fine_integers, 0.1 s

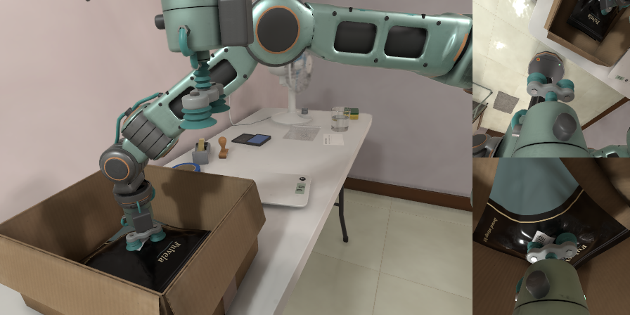R 681 -117 89, -1 0 -100, -75 -66 0, 0. L 457 42 405, 0 0 -100, 0 -100 0, 40. Camera 362 298 478, 24 -88 -40, -97 -23 -8
68111,-11726,8897,28582,-13004,-84,0,45684,4198,40515,31415,0,-7,4000

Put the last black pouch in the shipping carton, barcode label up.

68112,-11717,8390,28574,-12983,-123,4000,45663,4208,40519,31416,-1,-9,4000
